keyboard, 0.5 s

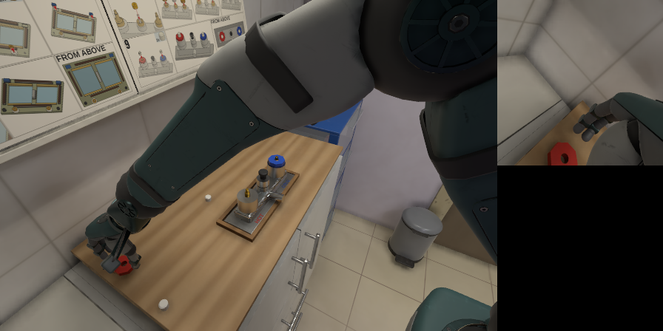R -265 451 297, -2 100 1, -93 -2 37, 58, tips 15 10 124, 23 83 126, 6 83 125. Base. Camera 553, -1 61 80, 100 2 0

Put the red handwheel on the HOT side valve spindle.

> a5 f28 w6 x1
